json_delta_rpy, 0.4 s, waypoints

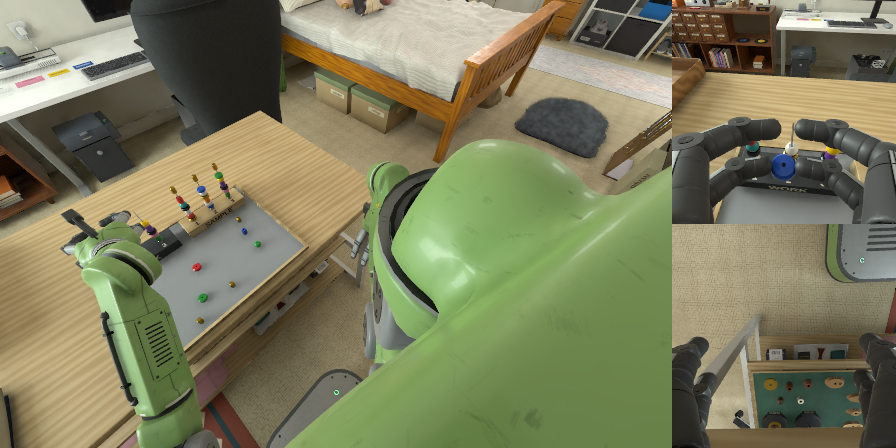R 286 -449 -5, 0 0 -100, 1 100 0, 126, tips 18 -74 147, 18 74 147, -18 74 147, -18 -74 147. L 668 40 193, 91 6 -41, 6 -100 -1, 9, tips 18 15 130, 18 -10 128, -18 -17 131, -18 17 130. Base. Camera 82 -55 669, 40 -44 -81, -74 -68 0

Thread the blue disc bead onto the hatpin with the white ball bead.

{"right": {"position": {"x": -0.1, "y": 0.0, "z": 0.0}}, "left": {"position": {"x": 34.0, "y": -9.3, "z": 1.7}, "rotation": {"roll": -0.3, "pitch": -0.3, "yaw": -4.0}, "index": {"index_x": 0.0, "index_y": -0.7, "index_z": 0.0}, "middle": {"middle_x": 0.0, "middle_y": 4.7, "middle_z": -1.7}, "ring": {"ring_x": 0.0, "ring_y": -5.1, "ring_z": -2.0}}, "base": {"forward": -0.1, "left": 0.1, "turn_left": 0.0}}
